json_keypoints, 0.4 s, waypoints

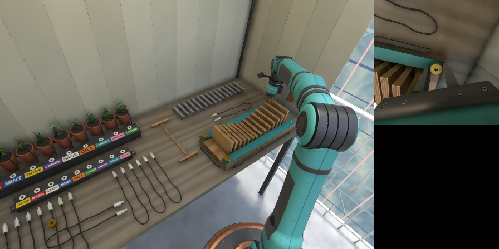R 676 -367 67, 0 0 -100, 65 -76 0, 31. Base. Camera -26 397 805, 66 -27 -70, -36 -93 3
{"arm": {"points": [676.4, -366.7, 187.3, 659.8, -347.5, 67.2, 692.9, -386.7, 67.3]}, "base": [0.0, 0.0, 0.000]}

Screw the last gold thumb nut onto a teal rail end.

{"arm": {"points": [673.9, -358.4, 279.4, 657.2, -339.3, 159.3, 690.5, -378.2, 159.4]}, "base": [0.0, 0.2, 0.000]}
